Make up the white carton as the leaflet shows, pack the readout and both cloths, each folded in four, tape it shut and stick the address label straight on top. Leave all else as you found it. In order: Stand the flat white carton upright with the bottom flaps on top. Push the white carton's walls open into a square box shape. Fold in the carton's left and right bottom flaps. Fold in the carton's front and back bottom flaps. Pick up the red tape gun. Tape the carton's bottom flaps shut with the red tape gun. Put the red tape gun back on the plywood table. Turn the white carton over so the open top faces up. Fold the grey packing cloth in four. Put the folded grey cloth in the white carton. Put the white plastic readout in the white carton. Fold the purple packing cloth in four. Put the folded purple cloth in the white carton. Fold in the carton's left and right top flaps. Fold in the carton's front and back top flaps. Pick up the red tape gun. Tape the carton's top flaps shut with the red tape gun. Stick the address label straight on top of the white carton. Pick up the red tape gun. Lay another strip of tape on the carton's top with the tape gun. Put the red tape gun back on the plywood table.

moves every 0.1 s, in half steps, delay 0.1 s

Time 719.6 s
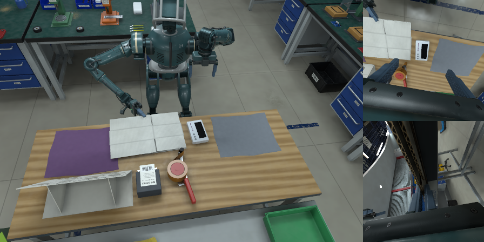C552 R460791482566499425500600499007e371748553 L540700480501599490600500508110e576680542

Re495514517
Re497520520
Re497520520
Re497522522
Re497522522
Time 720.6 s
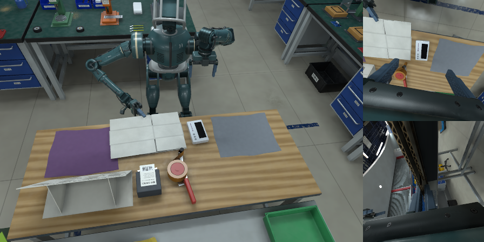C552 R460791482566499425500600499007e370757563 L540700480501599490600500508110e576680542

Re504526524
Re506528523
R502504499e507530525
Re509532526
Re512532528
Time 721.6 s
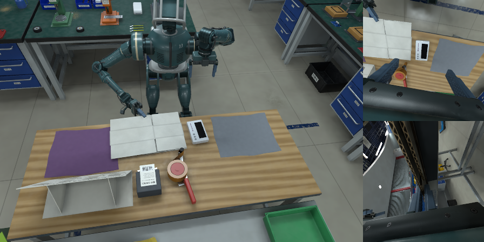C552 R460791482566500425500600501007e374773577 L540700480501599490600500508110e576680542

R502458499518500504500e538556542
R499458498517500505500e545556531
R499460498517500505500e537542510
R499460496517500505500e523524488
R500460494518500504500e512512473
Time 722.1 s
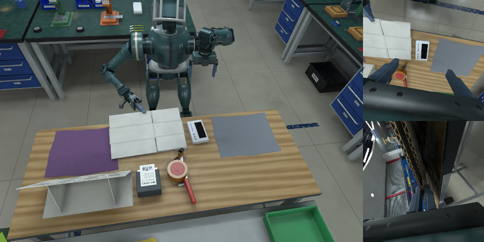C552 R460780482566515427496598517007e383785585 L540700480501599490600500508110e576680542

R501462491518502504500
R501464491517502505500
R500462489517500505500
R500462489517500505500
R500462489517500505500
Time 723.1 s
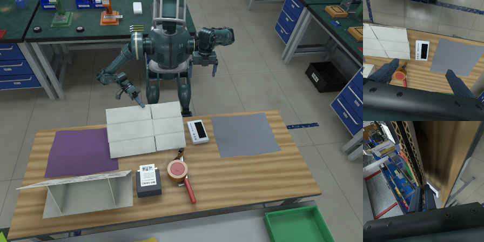C552 R461759476564543437490587549007e384778558 L540700480501599490600500508110e576680542

R502468482517500505500
R502468480518500504500
R502470482517500505500
R503482490510500503500
hold
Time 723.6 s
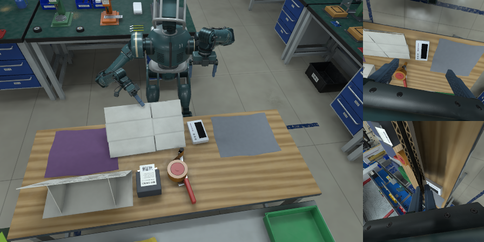C552 R462750471563555445487577562007e387770543 L540700480501599490600500508110e576680542

R500500500501500502500
hold
hold
R499480496510500505500
R499460492519500506500
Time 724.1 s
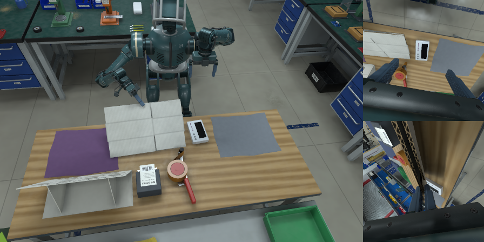C552 R462749471563556446487576563007e388769542 L540700480501599490600500508110e576680542

R501450491522500507500
R501450491522500507500
R501450491521502505500
R502450493520502503500
R501454496522500503500
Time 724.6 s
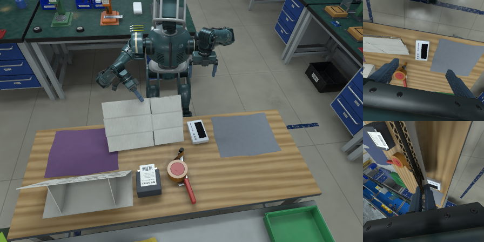C552 R463736469559570459483560578007e394756527 L540700480501599490600500508110e576680542

R499458498522500503500e523446469
R500462500523500505500e512442479
R500462500523500505500e507436485
R500462500523502505500e512436485
R499464498523502505500e516440486
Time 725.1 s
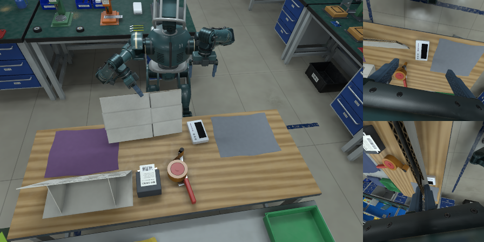C552 R463725469556580477481539590007e400740520 L540700480501599490600500508110e576680542

R499474492523500505500e521444488
R502484487523500505500e523444488
R503486484525502504500e528444488
R503486484525502504500e534446488
R503486484525500504500e539448491
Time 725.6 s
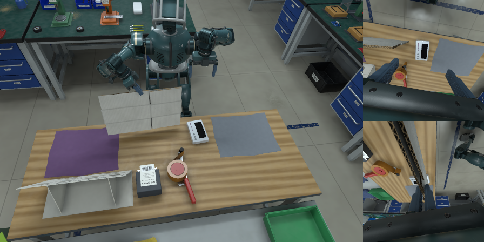C552 R463719466552586497480515597007e406724516 L540700480501599490600500508110e576680542

R504486486523500505500e544450491
R501492491514502504500
hold
hold
hold
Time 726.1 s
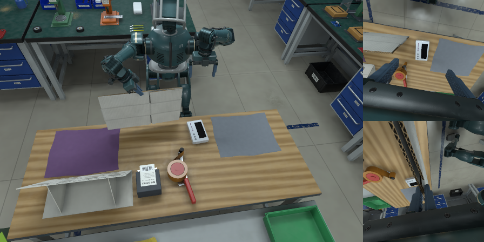C552 R464717464549587510480500598007e414715514 L540700480501599490600500508110e576680542

hold
R501498502
R501498504 B501499500
R504500505 B502498500
R504500505 B503498500
R505500507 B504497500
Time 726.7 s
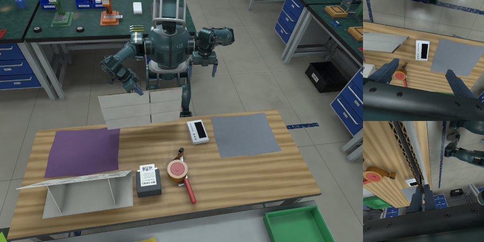C552 R464717464549587509480501598007e413715514 L540700480501599490600500508110e576680541

R506500511 B505497500
R507500513 B506496500
R508498512 B506495500
R509498514 B507495500
R510500516 B508495500
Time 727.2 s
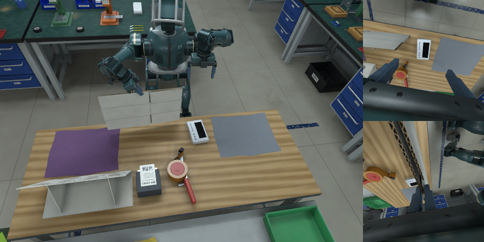C552 R464717464549587509480501598007e410716511 L538700477501599490600500508110e574680538

R510500518 B508494500
R511500519 B509493500
R512498521 B509493500
R513500519 B510493500
R514500523 B511492500
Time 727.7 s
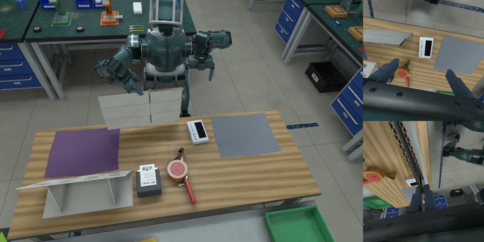C552 R464717464549587509480501598007e405718507 L535700472501599490600500508110e571680533

R514498523 B511492500
R515498524 B512491500
R517498526 B512491500
R515500524 B512491500
R516500526 B513491500
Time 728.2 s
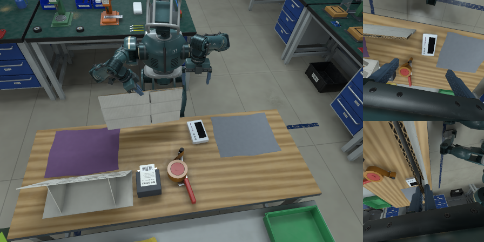C552 R464717464549587510480501598007e400720500 L531700465501599490600500508110e567680526

R518498528e491498505 B513490500
R518500528e496498501 B513490500
R516498528e498502501 B513490500
R518500528 B514490500
R518500528 B514490500
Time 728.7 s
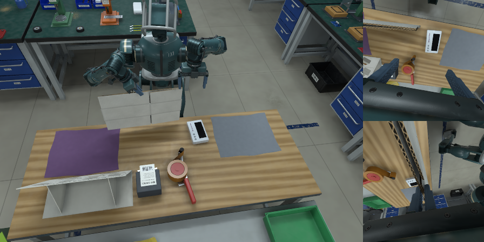C552 R464717464549587510480500598007e394721493 L526700458501599490600500508110e562680519

R516500526 B514490500
R516498528 B513490500
R516498528 B513491501
R518498528 B513491501
R518498528 B513490500
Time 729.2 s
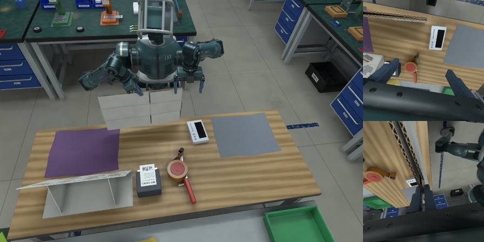C552 R464717464549586510480500598007e389721485 L521700450501599490600500508110e557680511

R516500526 B513490500
R515500524 B512491500
R517500524 B512492500
R515498524 B512492500
R515498524 B511492500
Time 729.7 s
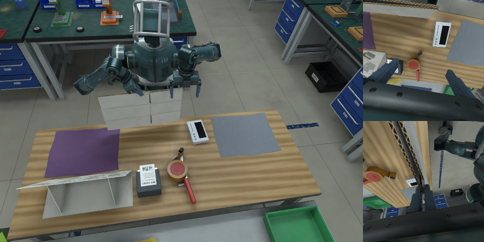C552 R464717463549586510480500598007e385721477 L517700442501599490600500508110e552680504

R514498523 B510492500
R512498521 B510492500
R511500519 B510493500
R510500518 B509494500
R512498515 B508494500
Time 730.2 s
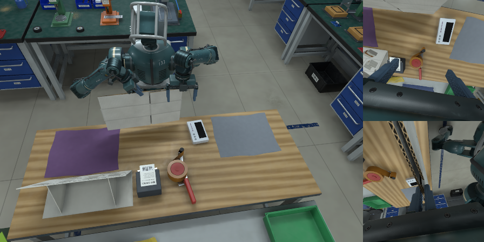C552 R464717464549586510480500598007e383721470 L513700436501599490600500508110e549680497

R510498516 B507494500
R507500514 B507495500
R508500512 B506496500
R508498510 B505496500
R505498509 B504497500
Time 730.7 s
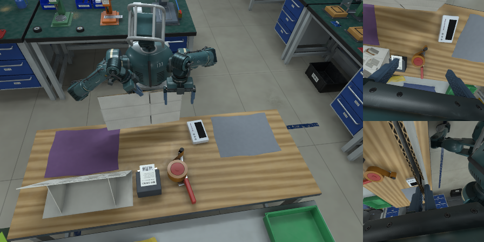C552 R464717463549586510480500598007e381720466 L511700432501599490600500508110e546680493

R503500509e499490503 B504498500
R505500507e497490503 B503498500
Re500498500
R501498502
R501500502498500501500
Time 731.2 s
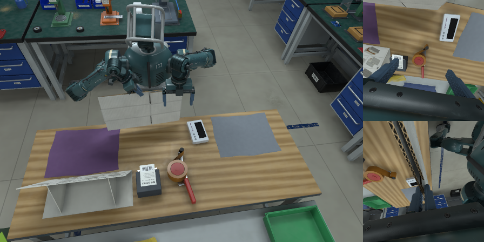C552 R464717463549586510479500598007e380719464 L509700430501599490600500508110e545680491

hold
hold
hold
L501500497
L501504491496502501500
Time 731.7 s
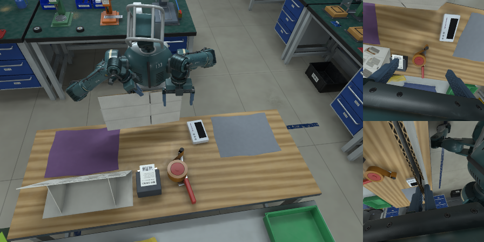C552 R464717464549587510479501598007e380719464 L510700430501599490600500508110e545680491

L502508482492506501500
L503512473490508501500
L504514465486510503500
L507518453482514502500
L508520444475516502500
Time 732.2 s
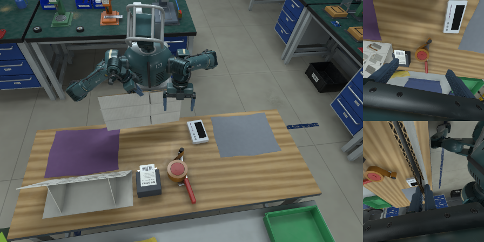C552 R464717463549587510480501598007e380719464 L510703423498598480600502501110e547682490

L512520437471518502500e528530488
L514516431468522499500e530534488
L516514424463524498500e530534489
L515510421458528496500e533536493
L518506419452530491500e538542493
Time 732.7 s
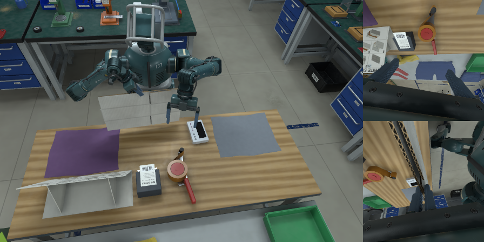C552 R464717464549587510480501598007e380719464 L514707404492588452598498480110e554690488

L521498421449530488500e539544495
L522488424446530485500e539548497
L522478431442532480500e540550501
L525470438436532474500e544552504
L525460451432530469500e543554508
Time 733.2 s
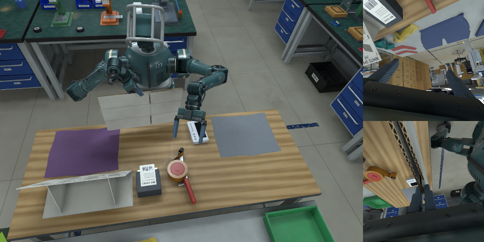C552 R464717464549587510479501598007e380719464 L520704383484556419586467460110e564702486

L522452465430530463500e543554513
L517446481428528458500e539550516
L512440498427524454500e536546517
L506442511427522449500e529540515
L497448520427520443500e525534517
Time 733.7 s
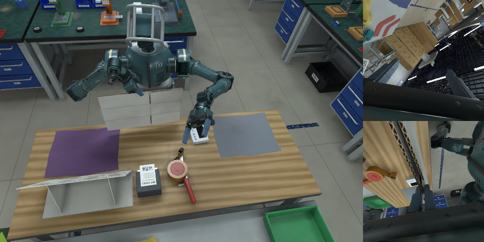C552 R464717463549587510479501598007e380719464 L525690378472502404552416483110e575716490

L491460529429518442500e520528514
L494476536431514442500
L502496542433512443500
L511518543438510445500
L517540547443510448500
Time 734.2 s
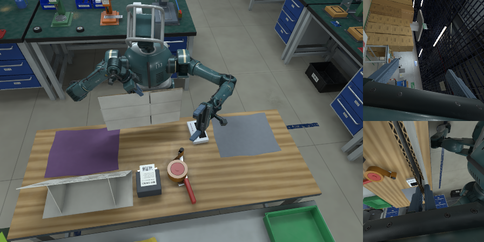C552 R464717464549587510479501598007e381719464 L525684387449465421500408540110e582724495

L518556551448510448500
L520568557452512449500e525516536
L517576560458514453500
L516582564459516455500
L517588566464518458500
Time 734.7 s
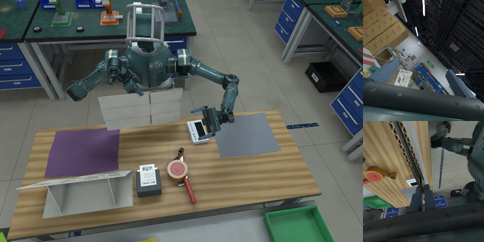C552 R464717464549587510479501598007e380719464 L530702402424465445470444577110e588731504

L518586568467520461500
L518582570470520464500
L520580569474520469500
L521576567478522474500
L520570563483522474500
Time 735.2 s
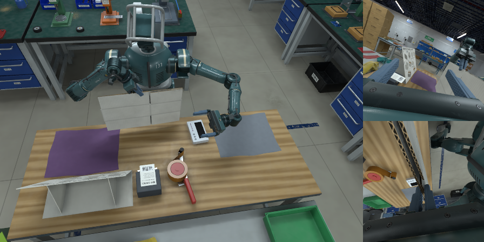C552 R464717464549587510479500598007e380719464 L535726421407482469472481594110e593736513

L519562559486520477500
L521554554488518483500
L519548548489516487500
L516538541492514488500
L512528534495512491500
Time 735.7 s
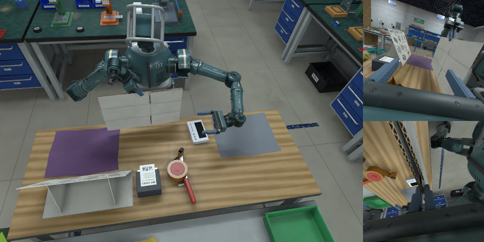C552 R464717463549587510479500598007e380719464 L540741436401496486486497599110e595738518

L511520524495508493500
L507512513497506497500
L502504506
hold
hold
R508502474500504500500
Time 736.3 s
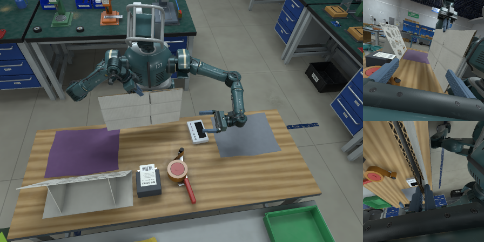C552 R464717463549587510479500598007e380719464 L542745441400500492492500600110e596739520

R515506446500508500500
R515508435500508500500
R516508437500508500500
R517506439500508500500
R516506437500508500500
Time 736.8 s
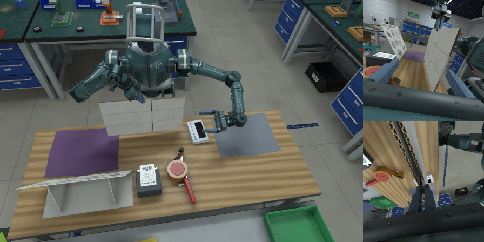C552 R468719451549587507485500599007e385720463 L542745441400500492492500600110e596739520

R514506438500510500500
R514506442500508500500
R509504465
R504502488500502500500
R500498500
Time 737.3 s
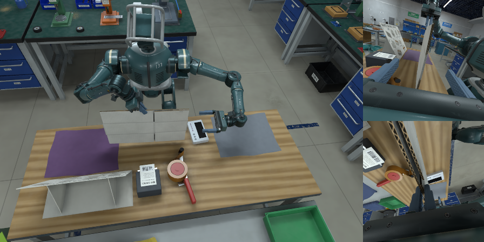C552 R472721435549587504491500600007e391719461 L542745441400500492492500600110e596739520

hold
hold
hold
R500502500 L472510499500500500460
R500506500 L444518498502500499460
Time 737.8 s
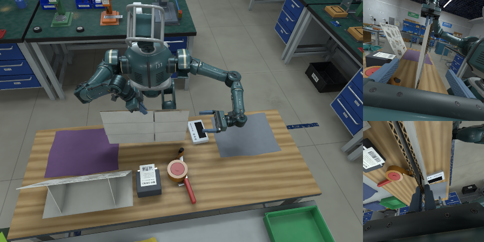C552 R472720435549587504492500600007e391719461 L542745441400500492492500600110e596739520

R498510501 L435522497501500497460e497500491
R498510501 L437520497499498498460e497500491
R500508500 L437518497500498500461e495504487
R500508500e492500503 L440520498
L464512500
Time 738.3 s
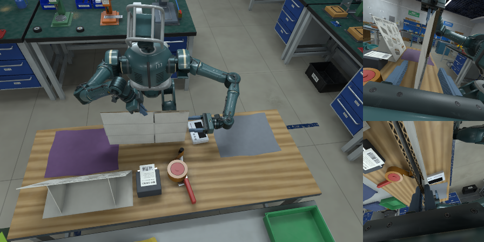C552 R472723435549587504492500600007e391721461 L524751440400500492492499600066e595740518

hold
hold
hold
L482504498500500500476
L467508497
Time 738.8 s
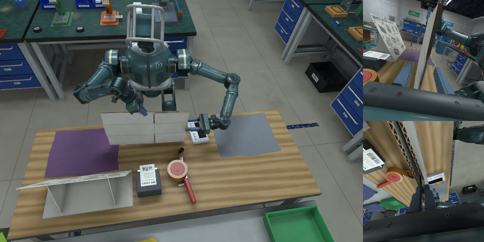C552 R472723435549587504492500600007e390720461 L521752440400500491491500600049e594740517

L461510497
L463510498
L461508499
L463508496
L463510496
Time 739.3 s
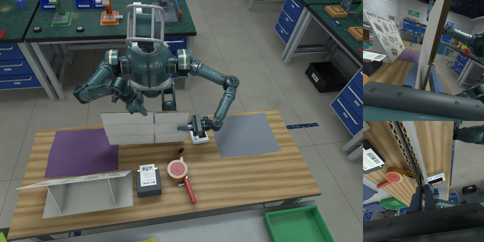C552 R472723435549587504492500600007e390720461 L510755439400500492492500600025e593742513

L465510497
L478506499
hold
hold
hold
R500500500 L502498499500500500497
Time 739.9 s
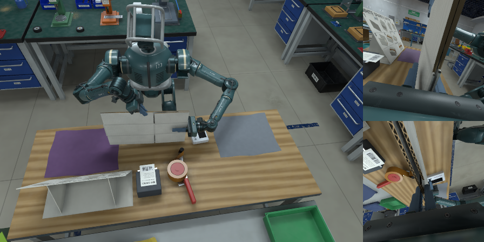C552 R472723435549587504492500600007e390720461 L504756439400500492492500600025e591744510

hold
L500500500500500500497
hold
L501500502500500500497
hold
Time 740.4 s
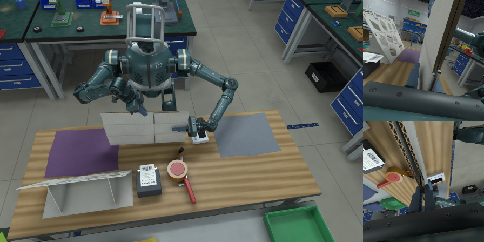C552 R472723435549587504492500600007e390720461 L504756439400500492492500600017e591744510

L500500500500500500497
hold
L500500500500500500497
L500500500
L500500500500500500497
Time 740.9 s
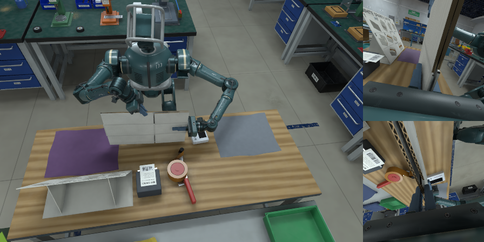C552 R472723435549587504492500600007e390720461 L504756439400500491491500600011e591744510

hold
hold
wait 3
R500500500499500498540
R500498500499500498540
R500498500500500500540
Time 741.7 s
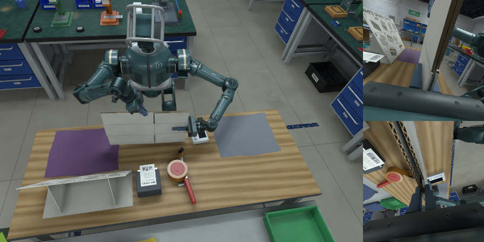C552 R472723435550587504493500600013e390720461 L504756439400501491491499600009e591744510

R500500500500500500540
R500500500500500500533
hold
hold
hold
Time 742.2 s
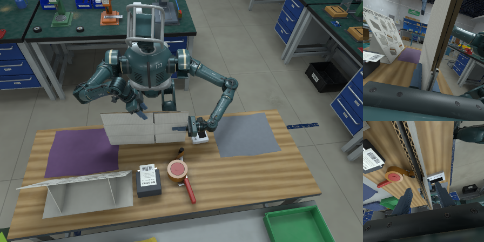C552 R472723435550587504493500600058e390720461 L504756439400501491491500600009e591744510

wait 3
R498500501
hold
R498498501
hold
hold
R489490500
